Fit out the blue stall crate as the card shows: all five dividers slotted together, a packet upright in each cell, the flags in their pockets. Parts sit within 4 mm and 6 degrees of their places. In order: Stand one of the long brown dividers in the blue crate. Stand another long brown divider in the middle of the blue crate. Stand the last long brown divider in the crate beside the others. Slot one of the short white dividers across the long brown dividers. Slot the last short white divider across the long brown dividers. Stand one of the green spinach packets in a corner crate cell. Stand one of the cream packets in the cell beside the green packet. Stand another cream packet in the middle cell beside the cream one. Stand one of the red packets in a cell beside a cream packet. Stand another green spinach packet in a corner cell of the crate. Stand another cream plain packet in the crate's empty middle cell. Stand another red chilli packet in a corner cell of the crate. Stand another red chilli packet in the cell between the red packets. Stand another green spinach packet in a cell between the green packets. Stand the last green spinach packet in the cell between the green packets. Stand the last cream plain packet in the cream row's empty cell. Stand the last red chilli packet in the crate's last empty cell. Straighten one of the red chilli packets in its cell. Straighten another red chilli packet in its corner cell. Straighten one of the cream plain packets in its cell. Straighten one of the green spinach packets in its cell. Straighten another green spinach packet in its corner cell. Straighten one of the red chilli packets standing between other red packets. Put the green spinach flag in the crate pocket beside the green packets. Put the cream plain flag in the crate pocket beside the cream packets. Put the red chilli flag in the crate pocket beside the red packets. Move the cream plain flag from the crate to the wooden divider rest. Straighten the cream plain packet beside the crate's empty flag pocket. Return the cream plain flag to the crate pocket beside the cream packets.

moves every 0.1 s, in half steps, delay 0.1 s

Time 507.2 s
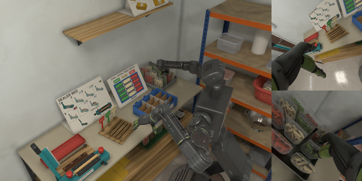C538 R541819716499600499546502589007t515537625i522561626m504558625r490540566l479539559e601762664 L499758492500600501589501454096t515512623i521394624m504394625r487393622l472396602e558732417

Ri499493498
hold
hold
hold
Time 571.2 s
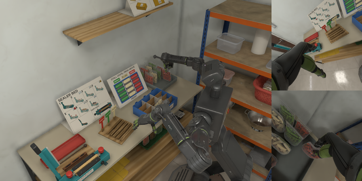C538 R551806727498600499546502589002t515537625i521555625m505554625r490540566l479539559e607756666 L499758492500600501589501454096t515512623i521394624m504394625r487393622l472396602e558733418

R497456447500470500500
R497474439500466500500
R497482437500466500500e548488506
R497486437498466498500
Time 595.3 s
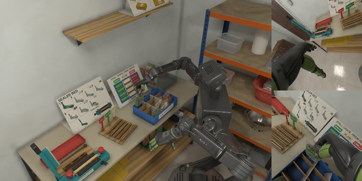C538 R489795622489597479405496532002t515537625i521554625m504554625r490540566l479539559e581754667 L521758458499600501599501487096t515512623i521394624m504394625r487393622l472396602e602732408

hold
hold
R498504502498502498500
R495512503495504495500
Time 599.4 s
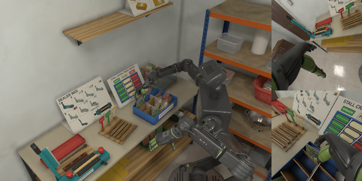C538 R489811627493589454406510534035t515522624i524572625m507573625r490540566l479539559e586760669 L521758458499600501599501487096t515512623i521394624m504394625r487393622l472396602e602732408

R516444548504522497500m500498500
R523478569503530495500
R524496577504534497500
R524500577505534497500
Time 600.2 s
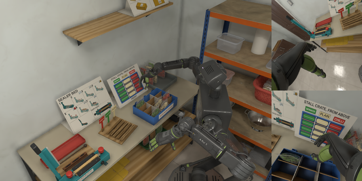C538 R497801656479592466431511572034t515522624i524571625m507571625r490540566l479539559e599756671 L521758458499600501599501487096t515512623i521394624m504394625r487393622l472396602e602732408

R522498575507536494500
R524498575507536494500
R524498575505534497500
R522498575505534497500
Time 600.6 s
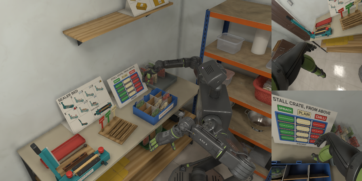C538 R502801673475594476453509588034t515522624i524571625m507571625r490540566l479539559e603756672 L521758458499600501599501487096t515512623i521394624m504394625r487393622l472396602e602732408

R521498573505534497500
R521498573505534497500
R522500575507536494500
R522500575507536494500e488496501
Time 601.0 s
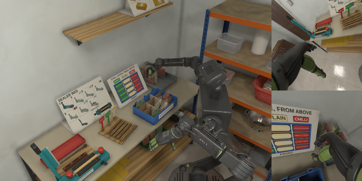C538 R507801690472595487478507597034t515522624i524571625m507571625r490540566l479539559e604756672 L521758458499600501599501487096t515512623i521394624m504394625r487393622l472396602e602732408

R519498574505534497500e486494501
R519498574505534497500e484498501
R521498573507534496500e480502500
R521496573507536496500e475500497
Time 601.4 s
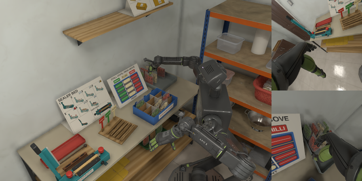C538 R512802707473596498504503600034t515522624i524571625m507571625r490540566l479539559e601755672 L521758458499600501599501487096t515512623i521394624m504394625r487393622l472396602e602732408

R519496574505536497500
R519498574505534495500
R518498568505532495500
R517498560505528497500
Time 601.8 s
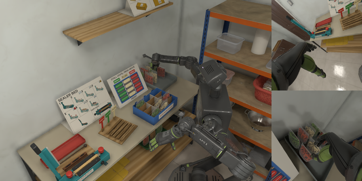C538 R517801724477597508530499595034t515522624i524571625m507571625r490540566l479539559e594756671 L521758458499600501599501487096t515512623i521394624m504394625r487393622l472396602e602732408

R514500548506522499500
R512502536506518499500
R506502519
R503500505502504500500
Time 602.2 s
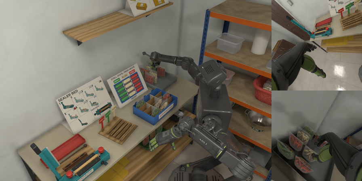C538 R519802734480597515545496589034t515522624i524571625m507571625r490540566l479539559e587756669 L521758458499600500599501487096t515512623i521394624m504394625r487393622l472396602e602732408

hold
R500496498500500500500
hold
hold
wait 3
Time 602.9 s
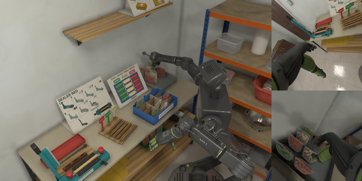C538 R519802735481597515546495589034t515522624i524571625m507571625r490540566l479539559e586756669 L521758458499600501599501487096t515512623i521394624m504394625r487393622l472396602e602732408

R499496496
hold
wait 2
R504520497
R507544494500498500500
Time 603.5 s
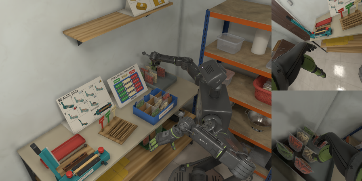C538 R519802734481597515546495589034t515522624i524571625m507571625r490540566l479539559e586756669 L521758458499600501599501487096t515512623i521394624m504394625r487393622l472396602e602732408

R505556497
R504556497
R502548498e494508499
R500538498
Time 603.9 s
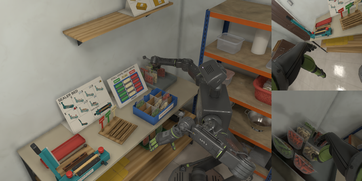C538 R520814734481597515545495589034t515522624i524571625m507571625r490540566l479539559e587760669 L521758458499600501599501487096t515512623i521394624m504394625r487393622l472396602e602732408

R500518498
hold
R502498500
hold
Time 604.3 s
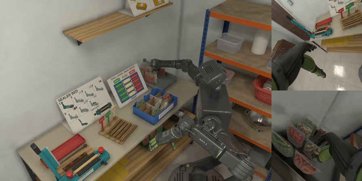C538 R520819734481597515545495589034t515522624i524571625m507571625r490540566l479539559e586761669 L521758458499600501599501487096t515512623i521394624m504394625r487393622l472396602e602732408

Rt500506500i497493500m497492500
Rt500517500i498493501m497492501
Rt500517500i499493501m498491501
Rt500513500i500492500m500490499
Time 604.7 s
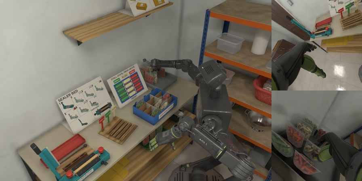C538 R520819734481597515545496589023t515528624i522567626m504565626r490540566l479539559e586761669 L521758458499600501599501487096t515512623i521394624m504394625r487393622l472396602e602732408

Ri499490498m501488497
Ri499488498
hold
Rm500497499
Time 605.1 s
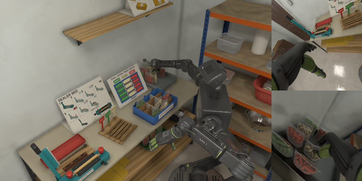C538 R520819734481597515545496589005t515537625i521559626m504555625r490540566l479539559e586761669 L521758458499600501599501487096t515512623i521394624m504394625r487393622l472396602e602732408

hold
hold
R500472498
R500446498
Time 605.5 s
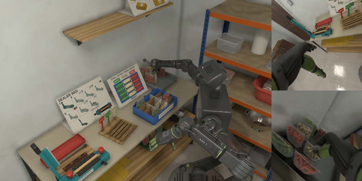C538 R520819734481597515545496589003t514537625i521555626m504554625r490540566l479539559e586761669 L521758458499600501599501487096t515512623i521394624m504394625r487393622l472396602e602732408

R502424498
R502408498i500497499
R502398498
R502394498
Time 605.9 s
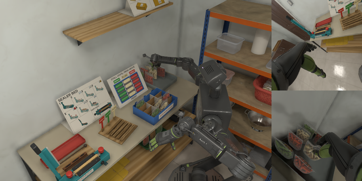C538 R520804734481597515545495589002t514537625i521554625m504554625r490540566l479539559e587757669 L521758458499600500599501487096t515512623i521394624m504394625r487393622l472396602e602732408

R500394492500496500500
R500402480500492500500e502468502
R499432457500480500500
R499466435500470500500
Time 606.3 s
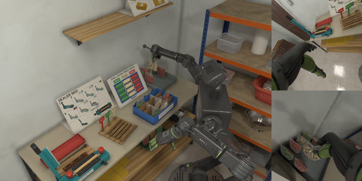C538 R520782732480597514542496591002t514537625i522554625m504554625r490540566l479539559e588751669 L521758458500600500599501487096t515512623i521394624m504394625r487393622l472396602e602732408

R500488424500466500500
R500494422500464500500
R500502422500462498500
R498508423498462498500
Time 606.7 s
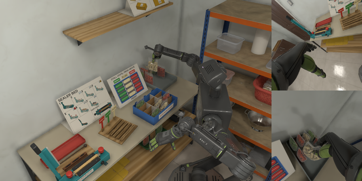C538 R520777716477597510519495598002t514537625i522554625m504554625r490540566l479539559e599751671 L521758458499600500599501487096t515512623i521394624m504394625r487393622l472396602e602732408

R498510423498464500500
R498512423498464500500
R498512423498464500500
R498512423498464500500
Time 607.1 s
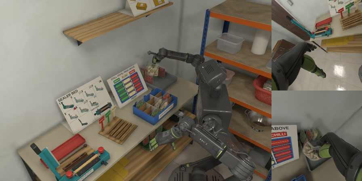C538 R519779699476597503491495599002t514537625i522554625m504554625r490540566l479539559e608752672 L521758458499600501599501487096t515512623i521394624m504394625r487393622l472396602e602732408

R498512423500464500500
R496512423500464500500
R497512425498464500500
R499512425498464498500e514508499
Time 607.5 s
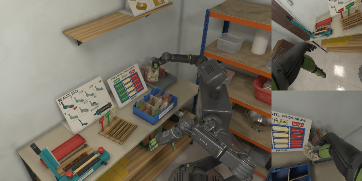C538 R519782682476597497464494593002t514537625i522554625m504554625r490540566l479539559e614753672 L521758458499600501599501487096t515512623i521394624m504394625r487393622l472396602e602732408

R499512425500464498500e510508500
R497510425500464500500e508504498
R497510425498464500500e508500498
R497514425498464500500e504500499
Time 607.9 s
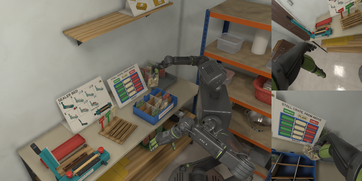C538 R518785665478597490440495580002t514537625i522554625m504554625r490540566l479539559e616754671 L521758458499600501599501487096t515512623i521394624m504394625r487393622l472396602e602733408

R497512425500464500500e500500500
R497512425500464500500e494500501
R497512429498466500500
R497512437498470500500
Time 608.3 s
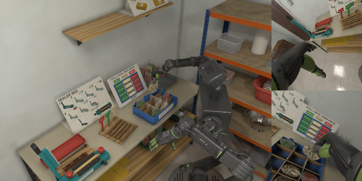C538 R518788648482597485421495561002t514537625i522554625m504554625r490540566l479539559e616754671 L521758458499600501599501487096t515512623i521394624m504394625r487393622l472396602e602733408

R498514449500476500500
R498514462500482500500
R498508480
hold
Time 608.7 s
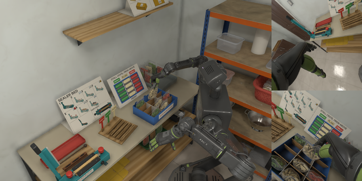C538 R517791637485597481411495545002t514537625i522554625m504554625r490540566l479539559e614754672 L521758458499600501599501487096t515512623i521394624m504394625r487393622l472396602e602733408

hold
hold
hold
R500498500
